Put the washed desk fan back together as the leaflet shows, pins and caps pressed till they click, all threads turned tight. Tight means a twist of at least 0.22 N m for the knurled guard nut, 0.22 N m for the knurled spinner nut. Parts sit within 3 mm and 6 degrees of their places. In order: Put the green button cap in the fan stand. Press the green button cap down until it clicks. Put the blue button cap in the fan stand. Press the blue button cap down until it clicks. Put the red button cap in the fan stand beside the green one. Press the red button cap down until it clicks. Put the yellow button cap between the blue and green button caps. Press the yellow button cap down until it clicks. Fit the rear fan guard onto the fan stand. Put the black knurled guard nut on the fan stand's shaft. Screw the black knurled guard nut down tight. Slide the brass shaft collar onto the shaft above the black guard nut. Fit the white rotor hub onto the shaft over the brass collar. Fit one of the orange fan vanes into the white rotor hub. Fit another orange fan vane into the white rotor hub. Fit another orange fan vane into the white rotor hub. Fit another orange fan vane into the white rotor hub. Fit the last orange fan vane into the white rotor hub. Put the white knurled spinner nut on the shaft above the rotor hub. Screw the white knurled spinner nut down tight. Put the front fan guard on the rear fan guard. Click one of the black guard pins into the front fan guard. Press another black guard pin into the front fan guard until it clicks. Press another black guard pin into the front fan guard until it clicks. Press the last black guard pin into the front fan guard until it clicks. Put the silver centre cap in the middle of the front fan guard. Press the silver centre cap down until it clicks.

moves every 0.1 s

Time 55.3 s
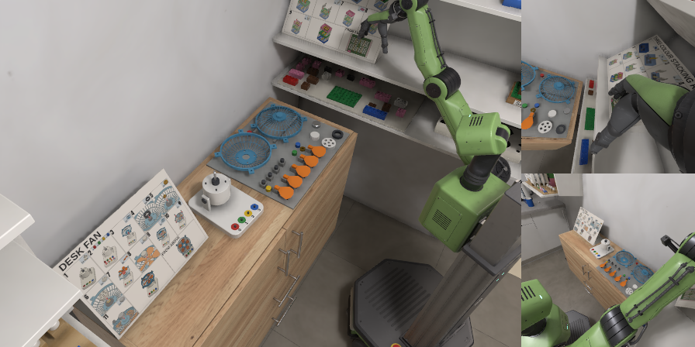C548 R603697585500600500443500582096t515488623i521606624m504606625r487607622e652706536

hold
R497503502501499500500
R493507505502498500500
R485518510504495501500
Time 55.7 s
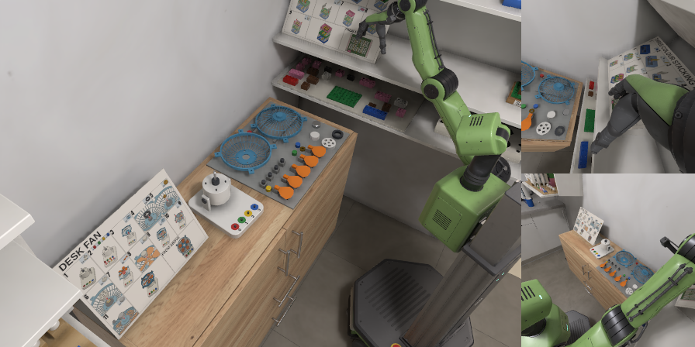C548 R602699586500600501442499581096t515488623i521606624m504606625r487607622e650708537

R478530514506491501500
R475542515508489502500
R477547512508489503500
R482551507508489503500
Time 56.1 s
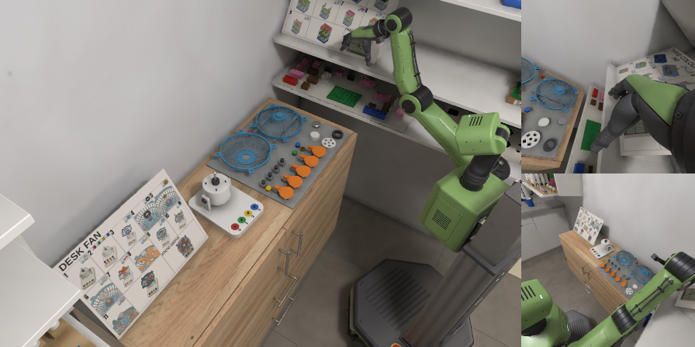C548 R591717593495599513430487570096t515488623i521606624m504606625r487607622e641731547

R488554502509490504500
R494557497509490504500
R501559492509491505500
R508560486509492505500
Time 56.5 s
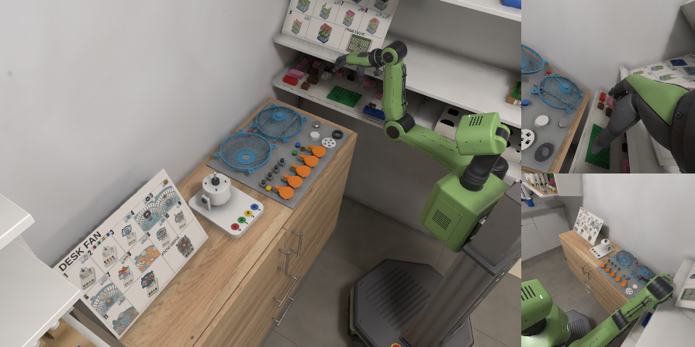C548 R590741591486596525422473557096t515488623i521606624m504606625r487607622e635764550

R515559480508493505500
R520557477508494505500
R525554475507496504500
R527552474505497503500
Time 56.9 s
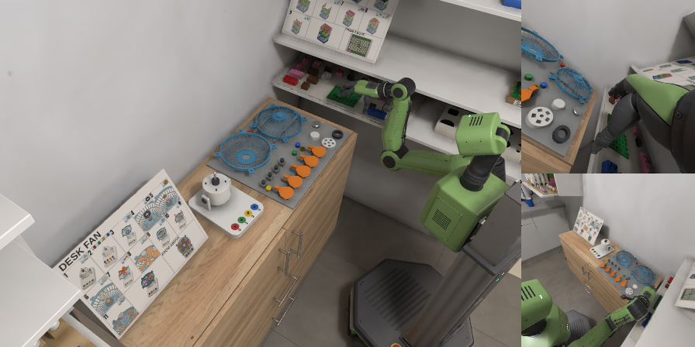C548 R598765582476591535420462547096t515488623i521606624m504606625r487607622e637796541

R526554477502497499500
R521555482499498496500
R515553488496498493500
R510548492495498491500
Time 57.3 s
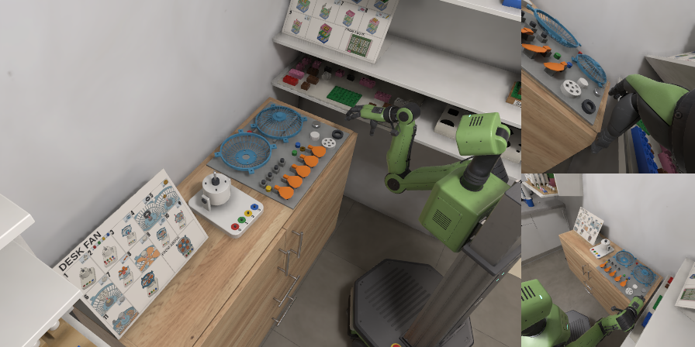C548 R607788575481593532417467545096t515488623i521606624m504606625r487607622e643817529

R504535496495498492500
R501522498496499495500
R499510499
R500503500499500499500
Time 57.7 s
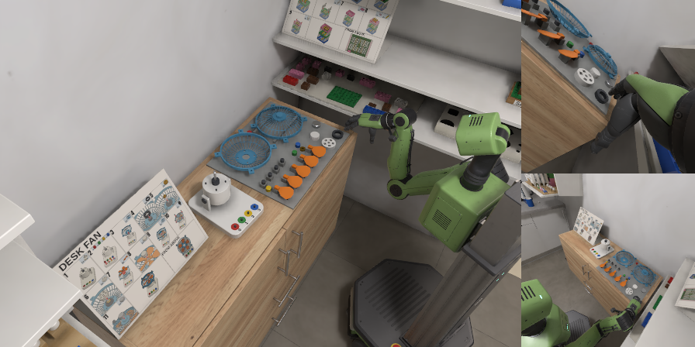C548 R607796574486595528414474544096t515488623i521606624m504606625r487607622e646822526

hold
R500499500
hold
Rr500498500
Ri501500500m501500500r500475500
Ri502500500m502500500r501445484
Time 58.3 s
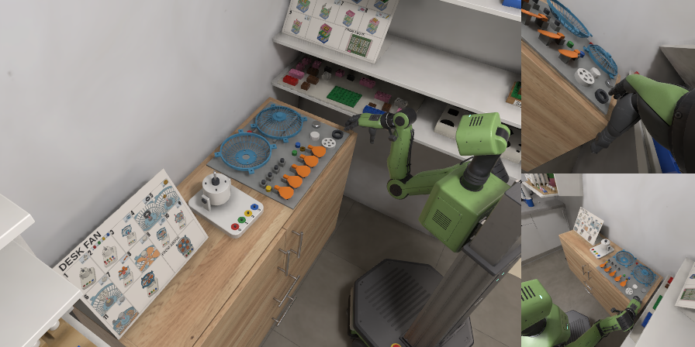C548 R607796574486595528414475545096t515488623i521606624m504606625r487605622e646821526

Ri502500500r502441459
Rr503462446
Rr502489464
Rr501498484
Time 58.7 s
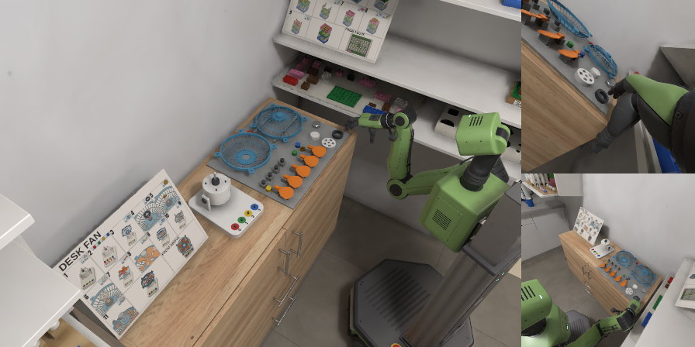C548 R607796574486595528414475545096t515488623i523606624m506606625r490541571e646821526

Rr500500495
hold
R500497500e500497500
R500492500e500492500
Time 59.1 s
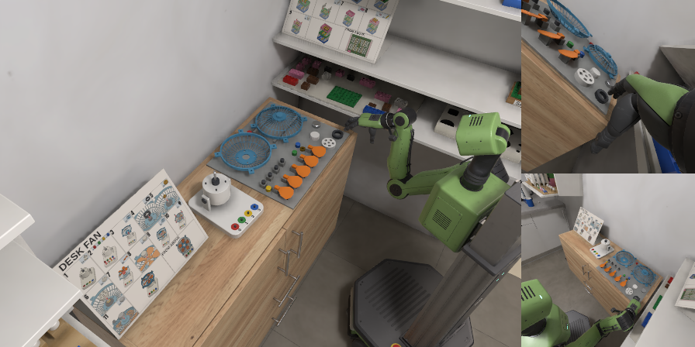C548 R607796574486595528414475545096t515488623i523606624m506606625r490541566e646821526

R500486500e500486500
R500482500e500482500
R500478500e499479501
R500474500e498476503
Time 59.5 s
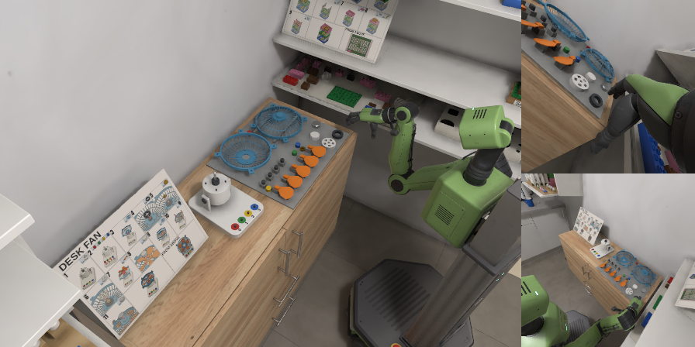C548 R607789574486595528414475545096t515488623i523606624m506606625r490541566e645814526

R500474500e498476503
R500477500e499478501
R500480500e500479499
R500479500e500479499
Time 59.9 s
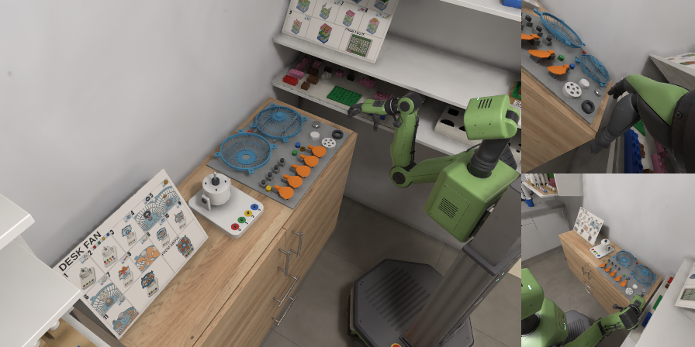C548 R607778574486595527414475545096t515488623i523606624m506606625r490541566e645804527

R500478500e500479500
R500479500e500479499
R500479500e500479499
R500478500e500478500
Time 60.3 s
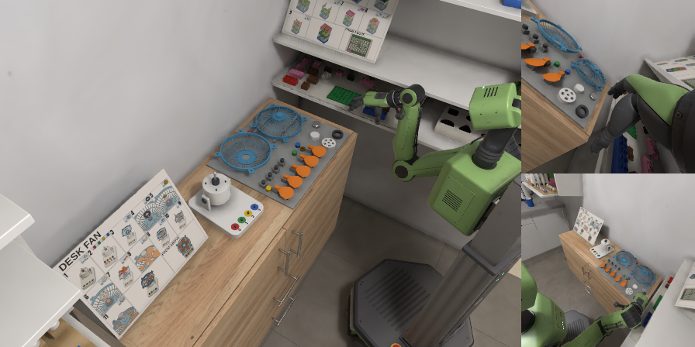C548 R607770574486595527414475545096t515488623i523606624m506606625r490541566e645795527

R500477500e499478500
R500479500e500479499
R500480500e500479499
R500479500e500479499
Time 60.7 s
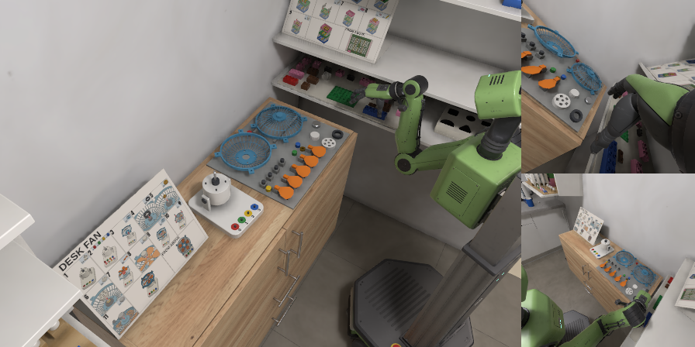C548 R607759574486595528414475545096t515488623i523606624m506606625r490541566e645785527

R500478499e499478500
R499478499e499479500
R499480500e500480499
R500480500e501479499
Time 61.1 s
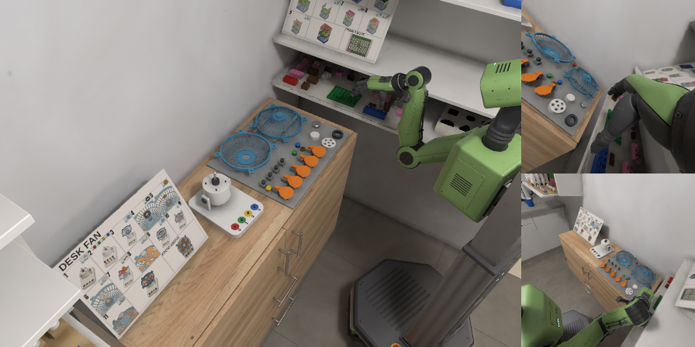C548 R607750574486595527414475544096t515488623i523606624m506606625r490541566e645777527

R500479500e501478499
R500478500e500478499
R500481500e501480498
R500486500e502485497
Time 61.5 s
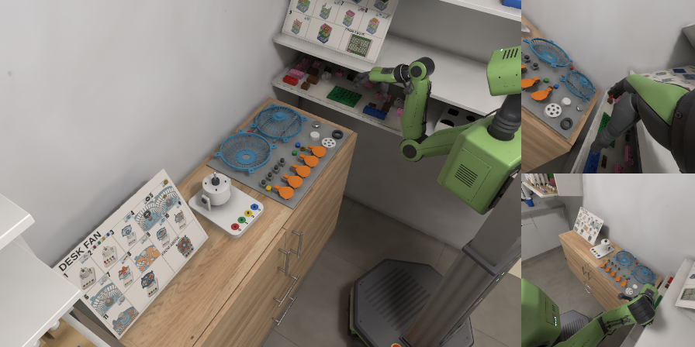C548 R607742574486595528414475544096t515488623i523606624m506606625r490541566e645767527

R500492500e501491498
hold
hold
hold
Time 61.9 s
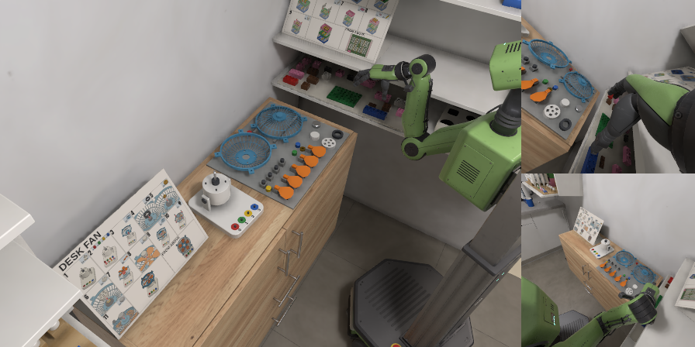C548 R607740574486595527414475545096t515488623i523606624m506606625r490541566e646765526

hold
B500500502
B500500511
B500500526
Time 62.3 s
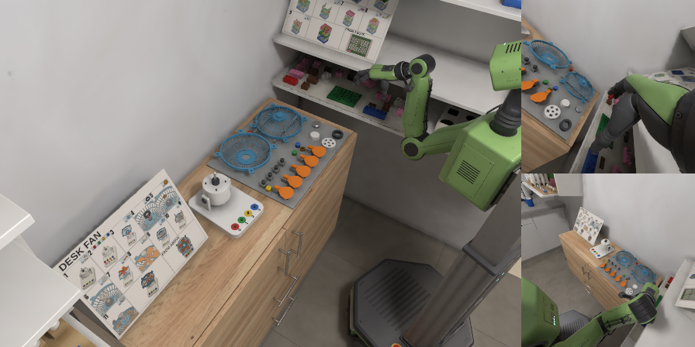C548 R606740573486595527414475544096t515488623i523606624m506606625r490541566e645765526

R499499499 B500500544
B500500558
R498500499 B500500566
B500500568
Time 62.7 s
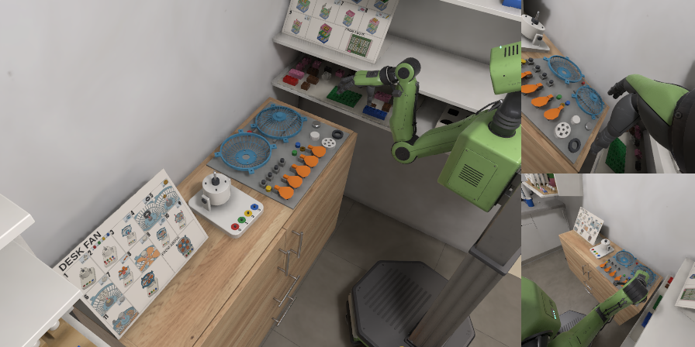C548 R591740564482595525409475532096t515488623i523606624m506606625r490541566e634765521

R500500500500500500500 B500500565
B500500557
B500500543
B500500527
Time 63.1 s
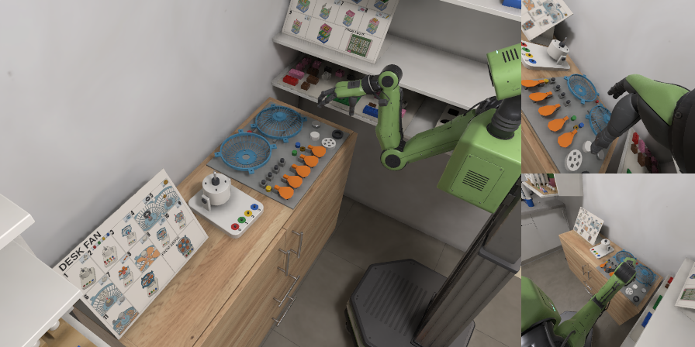C548 R572740547478595522404475515096t515488623i523606624m506606625r490541566e623765514

hold
R501500501
hold
hold
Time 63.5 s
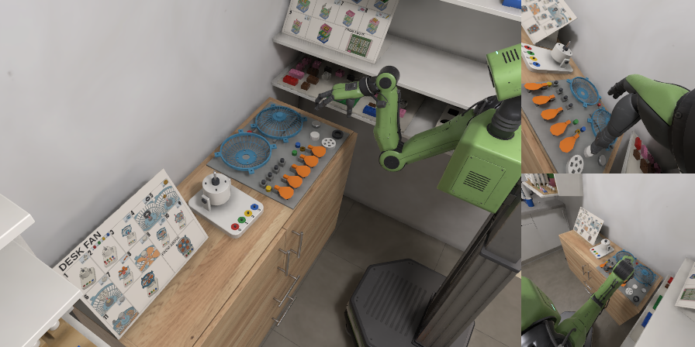C548 R569740545478595521404475512096t515488623i523606624m506606625r490541566e622765513

hold
R496505502500499498500t500502501i500497501m500498500
R492511504499499495500t500510501i500487501m500490500
R485521506498498490500t500511501i500485501m500488500
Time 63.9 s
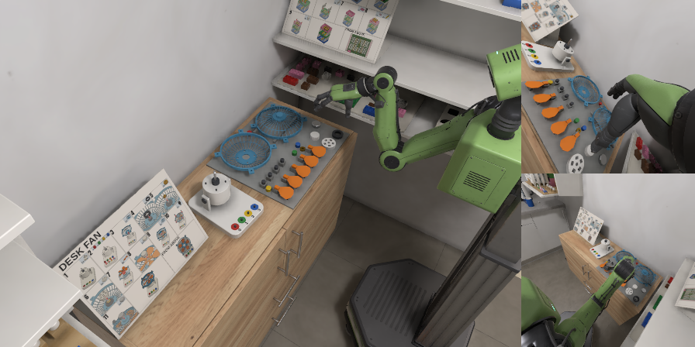C548 R568742545481596520403478512096t515491624i523601626m506603625r490541566e622765513

R478531508497496487500t500514501i501488500m500488500
R473540510497496487500t500512500i501490500m500488500
R471546511497498489500t500512500i500489500m500488500
R472549511498499493500t500512500i500489500m500488500
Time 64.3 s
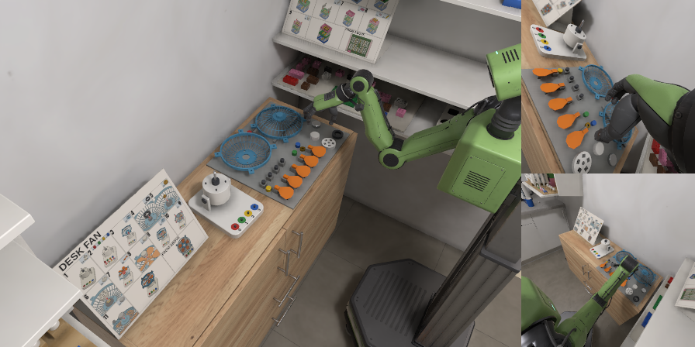C548 R559755549496599516400495508067t515506625i524586626m506589625r490541566e621764515

R473551510499500496500t500511500i500489500m501488500
R474551510t500510500i500489500m501488500
R475549510500502500500t500509500i500494500m500490500
R477545509t500504500i500495500m500495500
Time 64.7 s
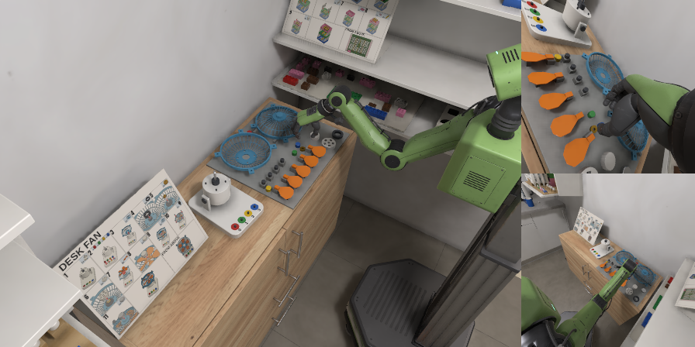C548 R548777553502599514400501508039t515519625i524572626m507574625r490541566e624767515

R479538508501502501500t500503500m500497500
R485527506t500503499i500497499m500498499
R490516504t501513497i499493498m500493498r500500498
R495507502t500503500i500499500m500498500r500499500
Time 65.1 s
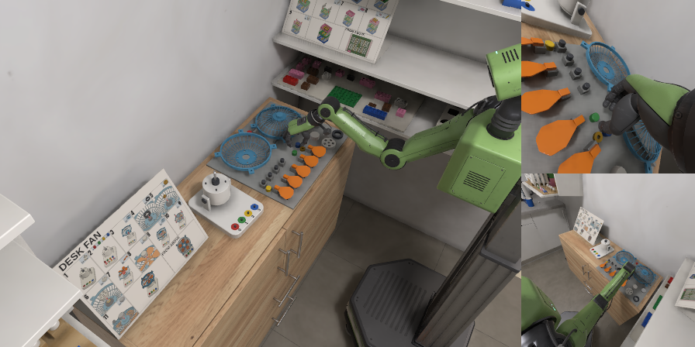C548 R541791556502599514400501510030t515524624i524568625m506569625r490541566e623766516

Rt500508498i499497499m500496499r500500498
Rt499495501i500504501m500504501r500500501
Rm500503501
R500500500
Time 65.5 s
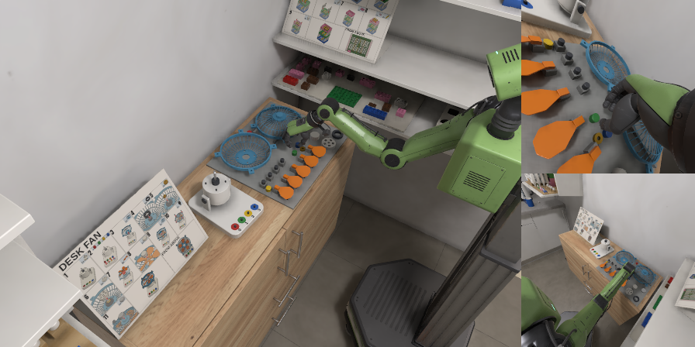C548 R540792556502599514400500510026t515527624i523568625m506568625r490540565e624766516

R500505500
R499512500
R499519500500501500500
R499522500
